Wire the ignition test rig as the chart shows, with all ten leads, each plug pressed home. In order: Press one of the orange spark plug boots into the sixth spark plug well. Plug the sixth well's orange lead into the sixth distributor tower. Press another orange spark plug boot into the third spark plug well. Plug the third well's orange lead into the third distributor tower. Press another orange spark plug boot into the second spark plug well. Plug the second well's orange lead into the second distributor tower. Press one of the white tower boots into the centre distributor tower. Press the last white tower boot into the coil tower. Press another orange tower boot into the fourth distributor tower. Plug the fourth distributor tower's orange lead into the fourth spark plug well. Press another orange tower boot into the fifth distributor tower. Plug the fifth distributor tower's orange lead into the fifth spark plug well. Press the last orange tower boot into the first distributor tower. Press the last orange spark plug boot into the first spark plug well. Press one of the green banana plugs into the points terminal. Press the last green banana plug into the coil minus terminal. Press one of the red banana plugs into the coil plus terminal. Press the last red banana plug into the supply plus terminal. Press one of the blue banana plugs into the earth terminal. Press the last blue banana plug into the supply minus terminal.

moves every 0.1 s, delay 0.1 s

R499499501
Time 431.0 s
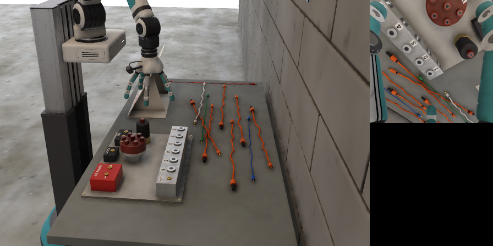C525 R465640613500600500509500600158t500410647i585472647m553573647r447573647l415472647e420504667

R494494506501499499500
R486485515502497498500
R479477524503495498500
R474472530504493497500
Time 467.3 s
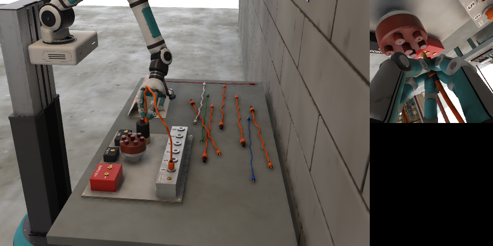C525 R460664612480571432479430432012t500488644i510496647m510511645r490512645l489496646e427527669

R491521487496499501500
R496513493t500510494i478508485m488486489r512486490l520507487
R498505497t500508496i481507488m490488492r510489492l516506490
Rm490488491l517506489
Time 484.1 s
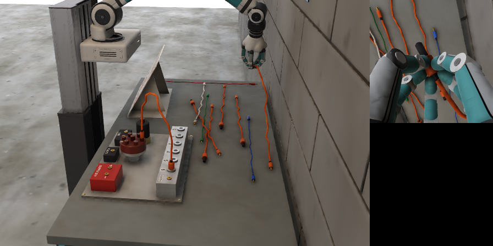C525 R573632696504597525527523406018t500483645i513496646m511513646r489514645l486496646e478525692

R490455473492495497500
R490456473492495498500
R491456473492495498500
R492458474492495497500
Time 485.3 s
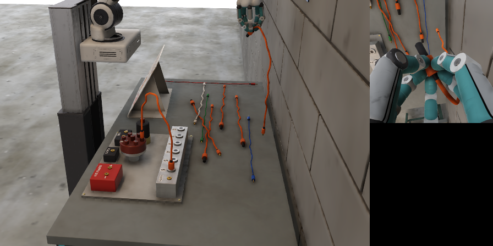C525 R564588668513599500544494410018t500483645i513496646m511513646r489514645l486496646e458508690

R493491494
R494495497
R497498499499500500500
hold
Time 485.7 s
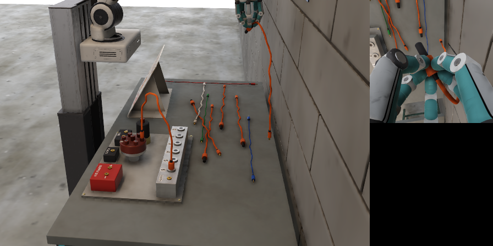C525 R562584666514599498546492411018t500483645i513496646m511513646r489514645l486496646e456506690

hold
hold
hold
hold
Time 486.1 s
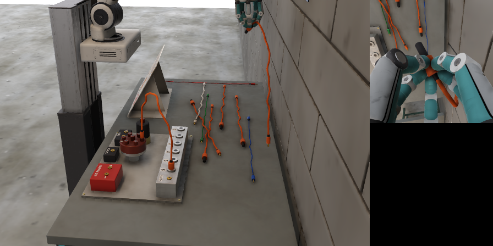C525 R562584666513599497546491412018t500483645i513496646m511513646r489514645l486496646e456506690

hold
B499497500
B498492500
B496485500
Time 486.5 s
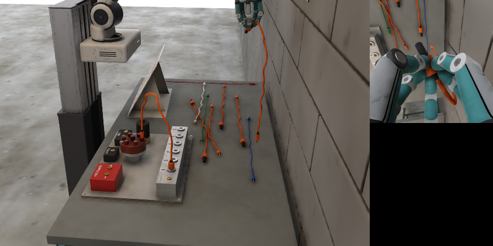C525 R562584666513599497546491412018t500483645i513496646m511513646r489514645l486496646e455506690

B494477500
B492470500
B490464500
B489459500
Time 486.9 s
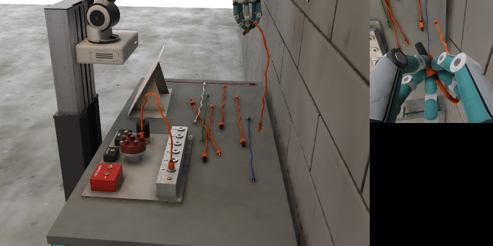C525 R558584654513599497546491412018t500483645i513496646m511513646r489514645l486496646e451506677

B488454500
B487450500
B485445500
B484442500
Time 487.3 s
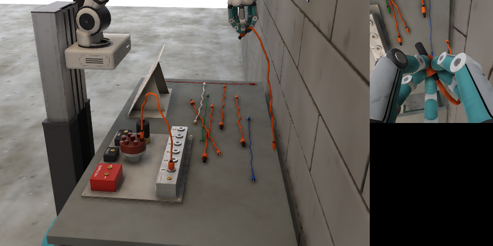C525 R552584638513599497546491412018t500483645i513496646m511513646r489514645l486496646e445506662

R498498498 B484439500
B484438500
B483437500
B483437500
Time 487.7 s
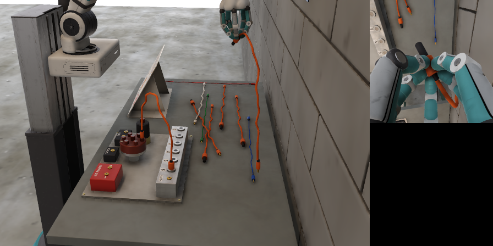C525 R542584609513599497546491412018t500483645i513496646m511513646r489514645l486496646e434506630

B484437500
B484439500
B484441500
B485444500
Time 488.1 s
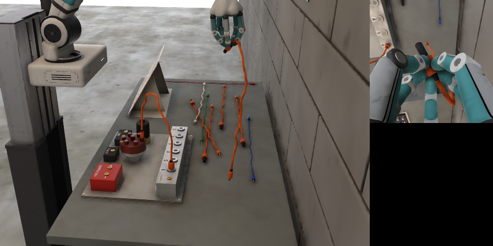C525 R534584586513599497546491412018t500483645i513496646m511513646r489514645l486496646e427506611

B486448500
B487453500
B489458500
B490464500
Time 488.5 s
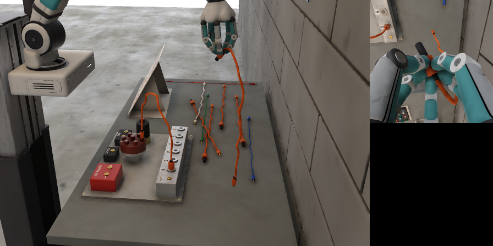C525 R525584563513599497546491412018t500483645i513496646m511513646r489514645l486496646e419506588

B492470500
B494476500
B496482500
B497490500
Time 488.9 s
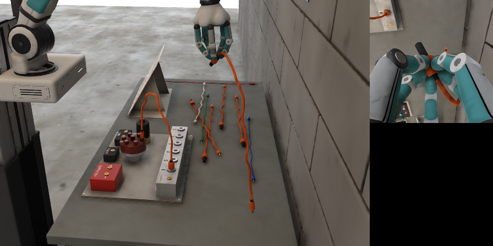C525 R521584550513599497546491412018t500483645i513496646m511513646r489514645l486496646e414506575

hold
hold
hold
hold
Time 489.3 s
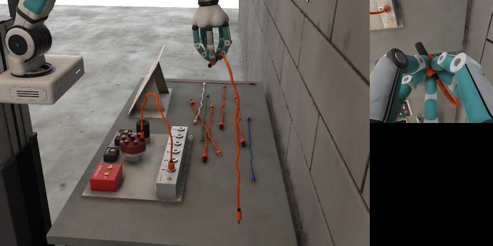C525 R520584548513599497546491412018t500483645i513496646m511513646r489514645l486496646e413506573

hold
hold
hold
R497518504498501499500
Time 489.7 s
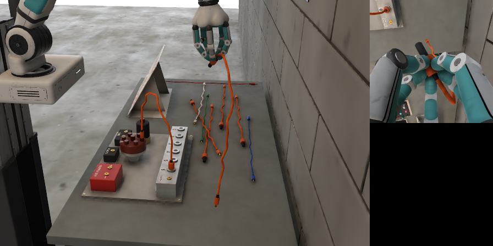C525 R520584548513599497546491412018t500483645i513496646m511513646r489514645l486496646e413506573

R495538509495502498500
R492547516492503498500
R489546522490504497500
R486545527489504497500
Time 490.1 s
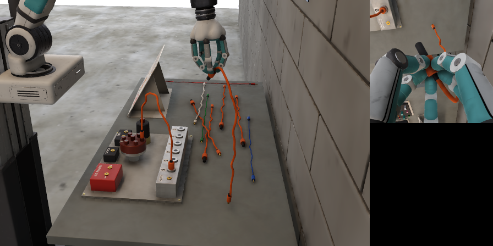C525 R518600553515598488542483411018t500483645i513496646m511513646r489514645l486496646e412505577

R485543530489504497500
R484540533490504496500
R483538536490504496500
R482537537489504497500
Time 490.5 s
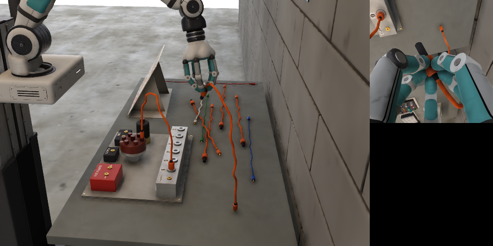C525 R512618566519594472536467413018t500483645i513496646m511513646r489514645l486496646e414506584

R482536538489504497500
R482535539490504497500
R482534539490505497500
R481533539490505497500
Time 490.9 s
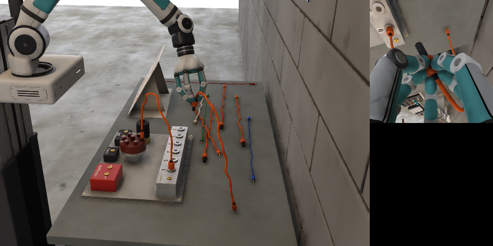C525 R504634583520587456529452417018t500483645i513496646m511513646r489514645l486496646e420511596

R481533540490504497500
R481533539490504497500
R482534538490504497500
R482536537490504497500
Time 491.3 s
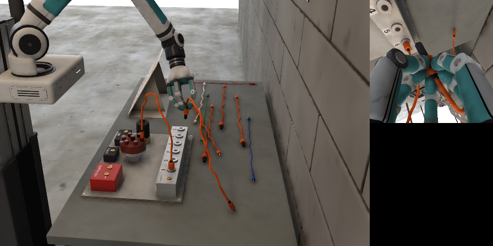C525 R498647598521580443522440423018t500483645i513496646m511513646r489514645l486496646e425518607

R483538535490504497500
R486539528491504497500
R489540519492503497500
R494534506495502498500
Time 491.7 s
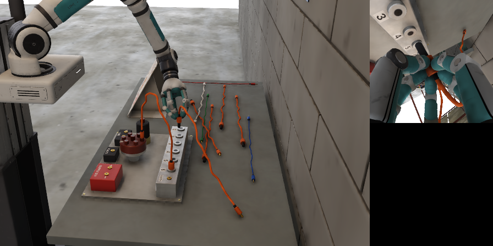C525 R491663612520569431515428432018t500483645i513496646m511513646r489514645l486496646e431535624

R498526496
R500513493
hold
Rl508502496
